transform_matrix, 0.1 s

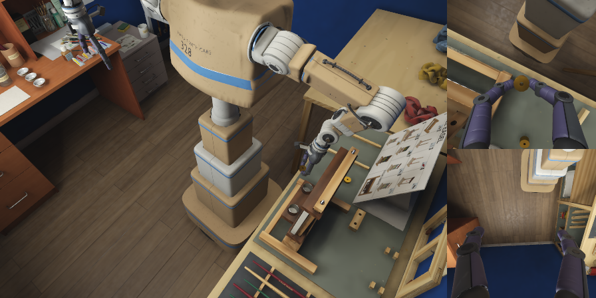R 337 -231 541, 0 0 -100, 0 100 0, 126, tips 0 -74 146, 0 74 147. L -31 397 82, 14 -20 -97, -83 -56 0, 22, tips 0 20 146, 0 -19 146. Base. Camera 643 674 1100, -41 -46 -79, -68 73 -6
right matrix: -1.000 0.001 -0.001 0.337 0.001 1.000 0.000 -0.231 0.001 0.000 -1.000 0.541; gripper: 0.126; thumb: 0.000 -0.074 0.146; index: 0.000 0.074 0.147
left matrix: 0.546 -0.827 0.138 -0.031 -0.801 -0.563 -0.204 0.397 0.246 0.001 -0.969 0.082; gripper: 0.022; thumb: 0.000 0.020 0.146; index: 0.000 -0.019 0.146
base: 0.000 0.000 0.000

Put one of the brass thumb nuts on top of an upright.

right matrix: -1.000 0.001 -0.001 0.338 0.001 1.000 0.002 -0.231 0.001 0.002 -1.000 0.541
left matrix: 0.495 -0.855 0.155 0.001 -0.817 -0.519 -0.253 0.379 0.297 -0.002 -0.955 0.126; gripper: 0.007; thumb: 0.000 0.012 0.143; index: 0.000 -0.007 0.142
